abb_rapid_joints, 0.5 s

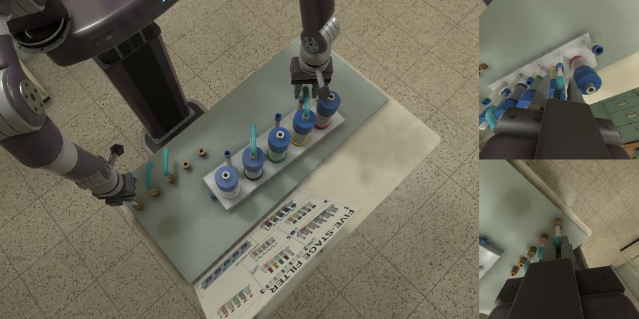R joints 25 52 48 84 -2 -4 15, 328 -312 950, 1 0 -100, -62 -79 0, 13. L joints 6 49 26 86 4 17 127, 471 225 1052, 3 -2 -100, 68 74 1, 36. Torso joints 986. Base. Camera 716 -197 1854, -27 19 -95, 68 74 -4
T_ROB_R: MoveAbsJ [24.9,51.8,48.0,84.1,-1.7,-4.4,15.0], vmax, fine, tool0;
T_ROB_R: g_MoveTo 13.3;
T_ROB_L: MoveAbsJ [5.8,49.3,25.8,85.8,4.5,17.3,127.4], vmax, fine, tool0;
T_ROB_L: g_MoveTo 36.3;
Set_torso [986.2];
Set_base [0.0,0.0,0.0];

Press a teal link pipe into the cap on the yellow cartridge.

T_ROB_R: MoveAbsJ [16.1,41.0,46.2,95.4,-0.5,-3.2,12.9], vmax, fine, tool0;
T_ROB_R: g_MoveTo 0.0;
T_ROB_L: MoveAbsJ [6.0,45.7,28.3,85.5,4.1,18.8,127.6], vmax, fine, tool0;
Set_torso [989.9];
